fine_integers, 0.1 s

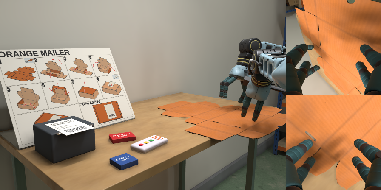R 460 -112 837, 16 29 -94, 72 62 31, 70, tips 19 -43 131, 19 43 132, -19 43 132, -19 -43 132. L 340 34 856, 27 -67 -69, 6 73 -68, 90, tips 19 54 132, 19 -52 133, -19 -52 133, -19 52 133. Base. Camera 120 947 1057, 60 -78 -19, -79 -61 -1
45967,-11177,83661,12534,28047,5237,7032,1880,-4314,13134,1857,4339,13162,-1857,4341,13161,-1857,-4341,13161,34004,3443,85593,-579,26593,-10561,8982,1868,5390,13195,1857,-5212,13283,-1857,-5235,13285,-1857,5220,13290,0,0,0

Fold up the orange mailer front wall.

45887,-9443,83438,17685,26915,6904,6842,1880,-4355,13082,1857,4351,13063,-1857,4353,13062,-1857,-4353,13062,27351,321,86155,-2061,25573,-14247,9726,1868,5721,13116,1857,-5681,13127,-1857,-5715,13128,-1857,5700,13134,2,0,1
